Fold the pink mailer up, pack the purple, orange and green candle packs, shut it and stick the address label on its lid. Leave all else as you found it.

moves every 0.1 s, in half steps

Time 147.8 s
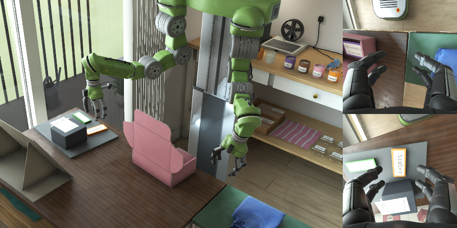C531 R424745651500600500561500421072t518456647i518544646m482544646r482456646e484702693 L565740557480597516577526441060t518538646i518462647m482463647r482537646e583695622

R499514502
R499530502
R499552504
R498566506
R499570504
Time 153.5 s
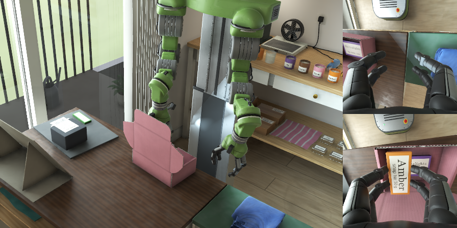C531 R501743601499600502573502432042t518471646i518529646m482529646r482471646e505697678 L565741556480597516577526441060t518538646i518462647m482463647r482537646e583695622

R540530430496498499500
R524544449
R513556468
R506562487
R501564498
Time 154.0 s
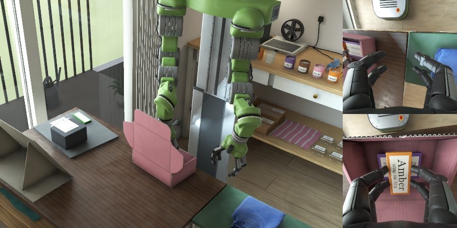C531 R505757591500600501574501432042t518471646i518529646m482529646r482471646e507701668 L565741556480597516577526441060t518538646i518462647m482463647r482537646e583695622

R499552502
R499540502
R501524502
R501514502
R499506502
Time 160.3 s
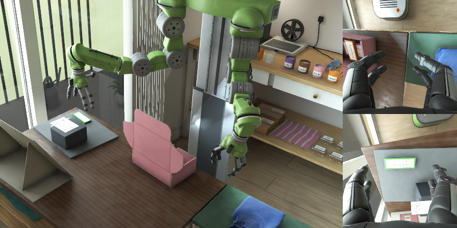C531 R401745678500600500570500429126t518425646i518575646m482575646r482425646e473702699 L565740557480597516577526441060t518538646i518462647m482463647r482537646e583695622

R502528501
R502550501
R502566501
R502570501
R502564501
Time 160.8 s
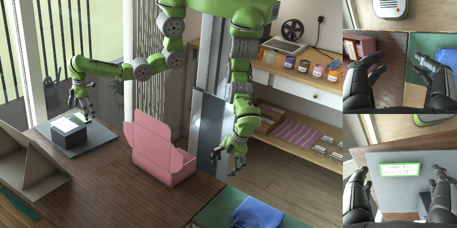C531 R401761677500600500570500429126t518425646i518575646m482575646r482425646e474708699 L565740557480597516577526441060t518538646i518462647m482463647r482537646e583695622

R501548502
R501534502
R501520502
R502510501
R502504501
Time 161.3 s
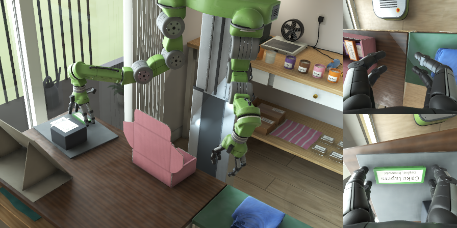C531 R401768677500600500570500429126t518425646i518575646m482575646r482425646e475712700 L565740557480597516577526441060t518538646i518462647m482463647r482537646e583695622

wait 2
Rt500504500i500496500m500497500r500504500
Rt500509500i500490500m500491500r500510500
Rt500513500i500487500m500489500r500512500
Rt500511500i500488500m500487500r500512500
Rt500508500i500494500m500494500r500505500
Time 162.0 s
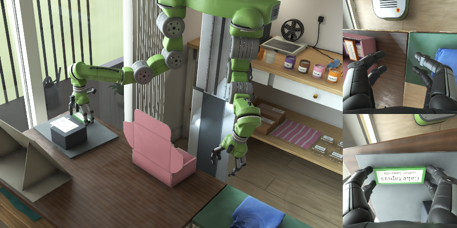C531 R401768677500600500570500429110t518437646i518562646m482564646r482437646e475712700 L565740557480597516577526441060t518538646i518462647m482463647r482537646e583695622

Rt500504500m500498500r500501500
Rt500506503i500480502m500482502r500519502
Rt500520504i500460500m500462501r500539500
Rt500529502i500449495m500450496r500551495
Rt500526502i500456497m500458498r500546497
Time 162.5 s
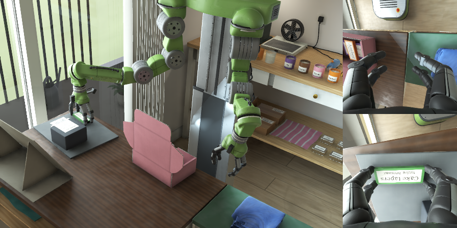C531 R401767677500600500570500429102t518439648i518557647m482558647r482440647e475712700 L565740557480597516577526441060t518538646i518462647m482463647r482537646e583695622

Rt500522502i500462498m500464499r500541499
Rt500519502i500466499m500468500r500536500
Rt500516502i500470500m500472501r500532501
Rt500514501i500473500m500475501r500529501
R501498502t500512501i500476500m500478501r500527501
R501488502t500511502i500478501m500480502r500525502
R499472502t500510502i500480501m500482502r500524502
R499454502i500481501m500483501r500522501
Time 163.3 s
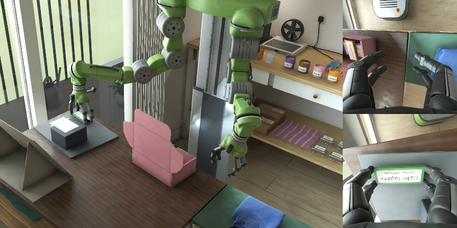C531 R401765678500600500570500429104t518438648i518558647m482558648r482439647e475711700 L565740557480597516577526441060t518538646i518462647m482463647r482537646e583695622

R502446501i500480501m500482501r500524501
R502452501t500512501i500478501m500480501r500527501
R502468501m500479501
R501484502i500477501
Rt500512502
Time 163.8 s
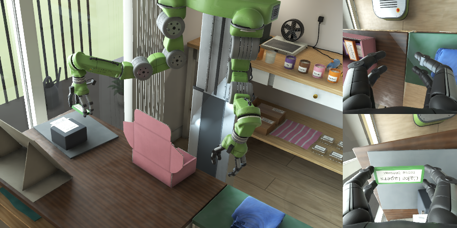C531 R401755677500600500570500429104t518438648i518558647m482558647r482439647e474707700 L565740557480597516577526441060t518538646i518462647m482463647r482537646e583695622

hold
hold
R502482501
R504462499
R510440494
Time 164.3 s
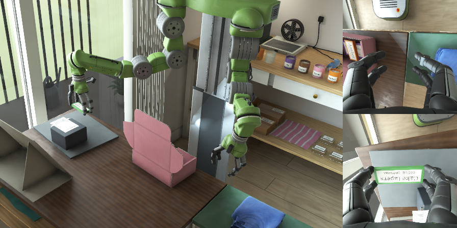C531 R401752677500600500570500429104t518438648i518558647m482558647r482439647e474705699 L565740557480597516577526441060t518538646i518462647m482463647r482537646e583695622

R520430487
R543438470500498500500
R571462453501498498500
R592482438e557498495
R603496429e557516495
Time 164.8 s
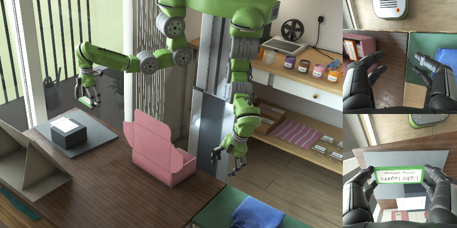C531 R415739668499600500571501429104t518438648i518558647m482558647r482439647e483699698 L565740557480597516577526441060t518538646i518462647m482463647r482537646e583695622

R608504424501498498500e555518496
R608504424e550514499 Le501498498
R607504426499498498500e544508500
R607506426e537506500
R610506424499498498500r500528501e530502498
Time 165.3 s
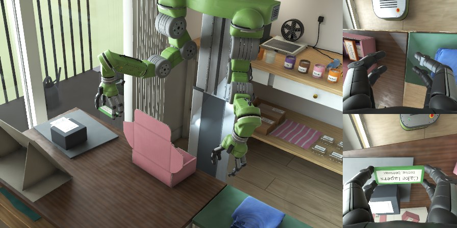C531 R443740648499600500572501430104t518438648i518558647m482558647r482439647e496703699 L565740557480597516577526441060t518538646i518462647m482463647r482537646e583695622

R608504424e523504492
R609504422499498498500e516502486
R607504421e512498478
R603502418499498498500e507494467
R600502413e506492456
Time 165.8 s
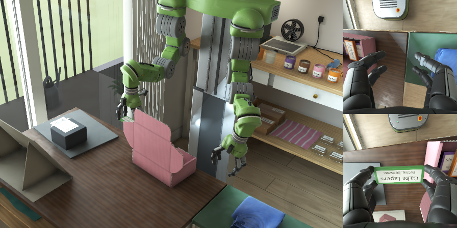C531 R470741628499600501573501431104t518438648i518558647m482558647r482439647e500703694 L565740557480597516577526441060t518538646i518462647m482463647r482537646e583695622

R597500411499498498500e507490446
R595500410e509490436
R593500409
R590502413
R580510420497498497500
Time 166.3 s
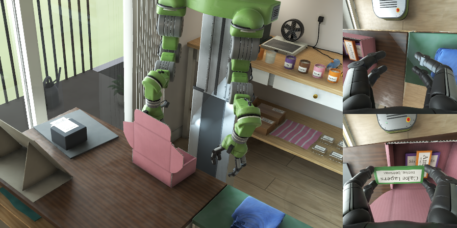C531 R494742604499600501573502432104t518438648i518558647m482558647r482439647e503700678 L565740556480597516577526441060t518538646i518462647m482463647r482537646e583695622

R565520429
R546536446
R529548462
R515556481
R506556493
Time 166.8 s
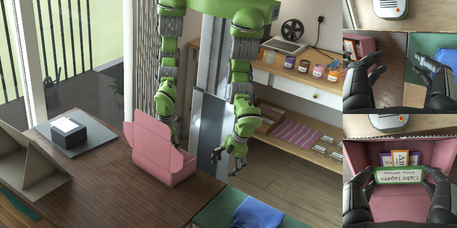C531 R505752591500600501574501432104t518438648i518558647m482558647r482439647e506702667 L565741556480597516577526441060t518538646i518462647m482463647r482537646e583695622

R502550501
R499538502
R499524504
R499512504
R501504502
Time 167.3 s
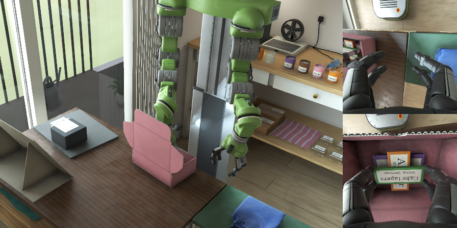C531 R505761591500600500574500432104t518438648i518558647m482558647r482439647e507706668 L565741556480597516577526441060t518538646i518462647m482463647r482537646e583695622

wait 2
Rt500508501i500482501m500484501r500522502
Rt500503501i500494501m500495501r500507502
Rt500499500i500501500m500501500r500499500
Rt500499500i500501500m500501500r500499500
Rt500499500i500502500m500502500r500499500
Rt500498500i500502500m500502500r500499500
Rt500495500i500507500m500506500r500495500
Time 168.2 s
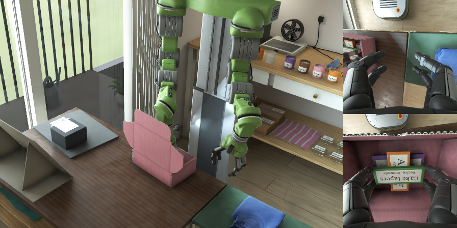C531 R506762591500600500574500432110t518435648i518561647m482561647r482436647e507706668 L565741556480597516577526441060t518538646i518462647m482463647r482537646e583695622

Rt500495499i500508500m500507500r500494500
Rt500497499r500496500
hold
Rr500501500
hold
Rm500501500
Rt500501500
